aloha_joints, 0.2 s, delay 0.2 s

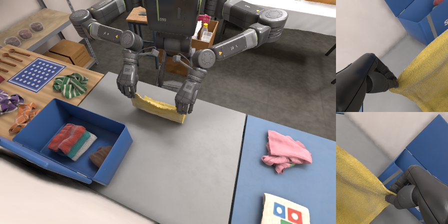R joints 89 29 -85 103 42 -78 74, 562 -55 959, 17 1 -99, 98 7 17, 0, tips 15 37 125, 18 51 126, 4 50 126, -12 47 122, -27 49 109. L joints 104 46 -106 101 57 -46 56, 587 166 955, 16 -5 -99, -95 28 -17, 0, tips 15 -40 126, 16 -54 126, 3 -50 127, -13 -47 122, -28 -49 109. Torso joints 265. Base. Camera 964 209 1514, -53 -13 -84, -24 97 0
[1.816, 0.806, -1.857, 1.771, 1.003, -0.810, 0.974, 0.00, 0.015, -0.040, 0.126, 0.016, -0.054, 0.126, 0.003, -0.050, 0.127, -0.013, -0.047, 0.122, -0.028, -0.049, 0.109, 1.545, 0.504, -1.487, 1.802, 0.725, -1.364, 1.285, 0.00, 0.015, 0.037, 0.125, 0.018, 0.051, 0.126, 0.004, 0.050, 0.126, -0.012, 0.047, 0.122, -0.027, 0.049, 0.109, 0.265, 0.000, 0.000, 0.000]

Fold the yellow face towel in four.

[1.754, 0.735, -1.870, 1.636, 0.987, -0.735, 0.954, 0.00, 0.018, -0.069, 0.115, 0.019, -0.036, 0.119, 0.004, -0.041, 0.121, -0.013, -0.047, 0.122, -0.028, -0.049, 0.109, 1.497, 0.480, -1.505, 1.683, 0.684, -1.267, 1.245, 0.00, 0.018, 0.062, 0.114, 0.019, 0.037, 0.120, 0.005, 0.043, 0.122, -0.012, 0.047, 0.122, -0.027, 0.049, 0.109, 0.265, 0.000, 0.000, 0.000]
